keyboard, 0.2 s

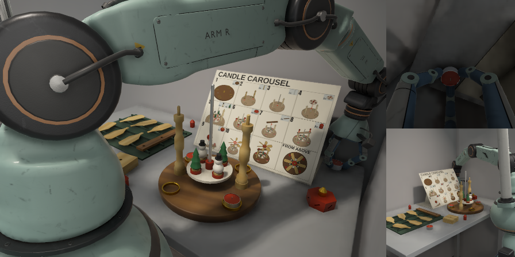R 431 379 626, -8 100 6, -83 -10 56, 34, tips 0 -25 146, 22 12 146, -22 12 146. Base. Camera 399, 0 40 92, 100 -1 0

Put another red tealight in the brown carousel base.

> r6 x16 thumb 0 2 -1 index -3 -1 -1 middle 2 -1 -1
